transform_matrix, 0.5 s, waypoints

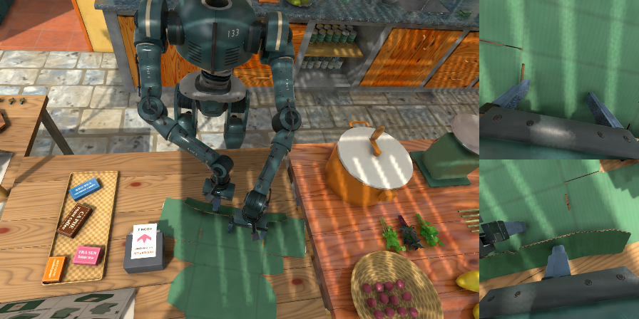R 531 48 46, 27 -4 -96, -16 -99 0, 0. L 616 166 16, 14 -2 -99, -15 -99 0, 110. Base. Camera 991 23 1023, -57 10 -81, 0 99 12
right matrix: 0.950 -0.161 0.268 0.531 -0.156 -0.987 -0.043 0.048 0.271 -0.001 -0.963 0.046; gripper: 0.000
left matrix: 0.978 -0.152 0.142 0.616 -0.150 -0.988 -0.023 0.166 0.144 0.002 -0.990 0.016; gripper: 0.110
base: 0.000 0.000 0.000

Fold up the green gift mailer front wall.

right matrix: 0.971 -0.161 0.176 0.533 -0.158 -0.987 -0.034 0.046 0.179 0.005 -0.984 0.020
left matrix: 0.979 -0.161 0.126 0.613 -0.159 -0.987 -0.027 0.167 0.128 0.007 -0.992 0.005
